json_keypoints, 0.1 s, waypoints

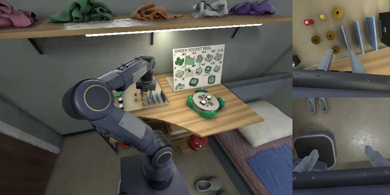R 328 -348 842, 0 0 -100, 0 -100 0, 110. L 74 504 857, 0 0 -100, 94 -35 0, 40. Base. Head 78 47. Camera -14 78 1309, 14 67 -73, 98 -20 0
{"right": {"points": [328.0, -348.7, 961.8, 327.8, -283.5, 841.9, 327.8, -413.5, 841.7]}, "left": {"points": [73.3, 504.4, 977.0, 101.7, 494.0, 857.1, 45.7, 514.7, 856.9]}, "base": [0.0, 0.0, 0.000], "head": [1.370, 0.821]}

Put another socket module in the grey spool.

{"right": {"points": [328.5, -348.7, 961.7, 328.4, -283.5, 841.7, 328.3, -413.5, 841.6]}, "left": {"points": [-0.9, 527.2, 969.2, 28.8, 521.4, 849.3, -29.8, 532.9, 849.1]}, "base": [0.2, 0.0, -0.001], "head": [1.357, 0.819]}
